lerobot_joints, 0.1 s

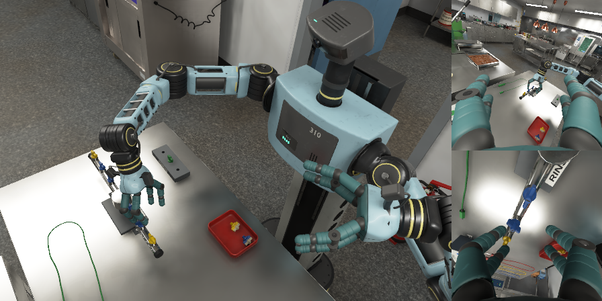R joints 92 37 -87 78 -72 83 12, 547 -124 976, -4 36 -93, -89 -44 -13, 60, tips 18 -39 131, 19 37 131, -19 38 131, -19 -38 131. L joints 34 64 21 123 -68 71 -80, 414 231 1291, 60 -78 -19, -74 -63 24, 112, tips 19 66 131, 19 -66 131, -19 -66 131, -19 66 131. Torso joints 657. Base. Camera 745 395 1738, -47 -53 -70, -79 61 6
{"right_j1.pos": 92.1, "right_j2.pos": 37.3, "right_j3.pos": -86.6, "right_j4.pos": 77.6, "right_j5.pos": -71.5, "right_j6.pos": 82.7, "right_j7.pos": 12.2, "right_grip.pos": 54, "right_thumb_x.pos": 18.5, "right_thumb_y.pos": -39.0, "right_thumb_z.pos": 131.3, "right_index_x.pos": 18.6, "right_index_y.pos": 37.4, "right_index_z.pos": 131.1, "right_middle_x.pos": -18.6, "right_middle_y.pos": 37.9, "right_middle_z.pos": 131.1, "right_ring_x.pos": -18.6, "right_ring_y.pos": -37.6, "right_ring_z.pos": 131.2, "left_j1.pos": 34.4, "left_j2.pos": 63.6, "left_j3.pos": 21.2, "left_j4.pos": 123.2, "left_j5.pos": -67.9, "left_j6.pos": 71.1, "left_j7.pos": -80.0, "left_grip.pos": 100, "left_thumb_x.pos": 18.6, "left_thumb_y.pos": 66.1, "left_thumb_z.pos": 131.0, "left_index_x.pos": 18.6, "left_index_y.pos": -66.1, "left_index_z.pos": 131.0, "left_middle_x.pos": -18.6, "left_middle_y.pos": -66.1, "left_middle_z.pos": 131.0, "left_ring_x.pos": -18.6, "left_ring_y.pos": 66.2, "left_ring_z.pos": 131.0, "t1.pos": 657.1, "forward.pos": 0.0, "left.pos": 0.0, "turn_left.pos": 0.0}

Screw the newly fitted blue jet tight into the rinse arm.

{"right_j1.pos": 92.3, "right_j2.pos": 36.4, "right_j3.pos": -86.7, "right_j4.pos": 76.4, "right_j5.pos": -71.5, "right_j6.pos": 83.7, "right_j7.pos": 11.1, "right_grip.pos": 48, "right_thumb_x.pos": 18.5, "right_thumb_y.pos": -34.0, "right_thumb_z.pos": 131.3, "right_index_x.pos": 18.6, "right_index_y.pos": 32.4, "right_index_z.pos": 131.1, "right_middle_x.pos": -18.6, "right_middle_y.pos": 32.9, "right_middle_z.pos": 131.1, "right_ring_x.pos": -18.6, "right_ring_y.pos": -32.6, "right_ring_z.pos": 131.2, "left_j1.pos": 34.3, "left_j2.pos": 63.5, "left_j3.pos": 21.3, "left_j4.pos": 123.2, "left_j5.pos": -67.9, "left_j6.pos": 71.1, "left_j7.pos": -80.0, "left_grip.pos": 100, "left_thumb_x.pos": 18.6, "left_thumb_y.pos": 66.1, "left_thumb_z.pos": 131.0, "left_index_x.pos": 18.6, "left_index_y.pos": -66.2, "left_index_z.pos": 131.0, "left_middle_x.pos": -18.6, "left_middle_y.pos": -66.2, "left_middle_z.pos": 131.0, "left_ring_x.pos": -18.6, "left_ring_y.pos": 66.2, "left_ring_z.pos": 131.0, "t1.pos": 657.1, "forward.pos": -0.2, "left.pos": 0.0, "turn_left.pos": 0.0}
